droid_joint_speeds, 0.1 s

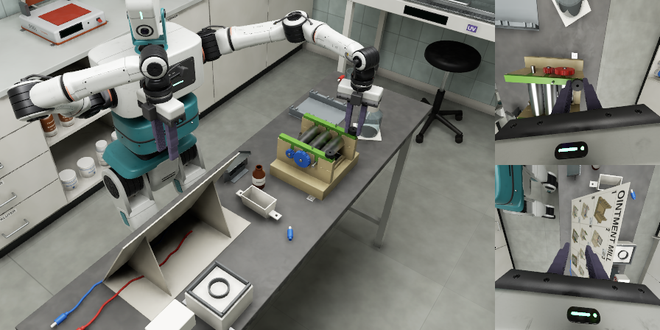R joints 136 42 -103 98 -54 103 144, 400 -200 315, 0 0 -100, 100 4 1, 40. L joints 112 42 -113 56 -72 92 121, 579 396 164, 1 0 -100, 94 34 0, 27. Torso joints 378. Base. Camera 1238 -719 1122, -54 52 -66, 69 72 0

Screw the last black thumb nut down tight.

[0.00, -0.01, 0.00, 0.00, 0.00, 0.00, 0.00, 0.69, -0.09, 0.01, 0.17, -0.04, -0.10, 0.07, -1.97, 1.00, 0.000, 0.000, 0.000, 0.00]
